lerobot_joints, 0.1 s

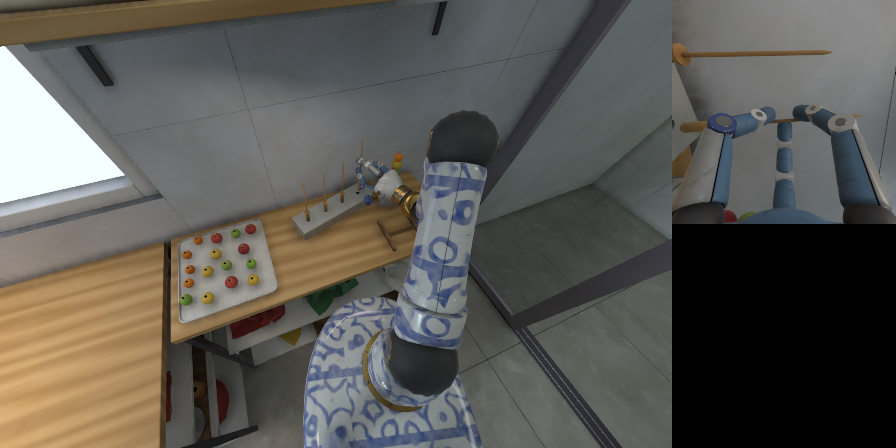R joints 16 43 -8 123 124 89 -134, 608 0 171, 82 57 4, 27 -44 86, 15, tips 0 -20 146, 19 10 147, -5 4 146. Torso joints 483. Base. Camera 13 144 697, 58 -6 -81, -10 -99 0
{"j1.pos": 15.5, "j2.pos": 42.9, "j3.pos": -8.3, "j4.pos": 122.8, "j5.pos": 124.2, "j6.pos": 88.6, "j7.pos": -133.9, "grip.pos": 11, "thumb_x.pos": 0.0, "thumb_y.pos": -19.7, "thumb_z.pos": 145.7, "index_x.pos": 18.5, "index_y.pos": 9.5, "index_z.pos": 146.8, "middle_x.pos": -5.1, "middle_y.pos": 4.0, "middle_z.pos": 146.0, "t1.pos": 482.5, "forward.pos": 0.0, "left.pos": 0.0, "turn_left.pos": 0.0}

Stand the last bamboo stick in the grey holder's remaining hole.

{"j1.pos": 15.7, "j2.pos": 43.6, "j3.pos": -8.0, "j4.pos": 122.7, "j5.pos": 124.5, "j6.pos": 89.3, "j7.pos": -134.3, "grip.pos": 0, "thumb_x.pos": 0.0, "thumb_y.pos": -18.7, "thumb_z.pos": 145.2, "index_x.pos": 16.8, "index_y.pos": 9.9, "index_z.pos": 146.3, "middle_x.pos": -1.9, "middle_y.pos": 2.3, "middle_z.pos": 144.5, "t1.pos": 482.5, "forward.pos": -0.1, "left.pos": 0.1, "turn_left.pos": 0.0}
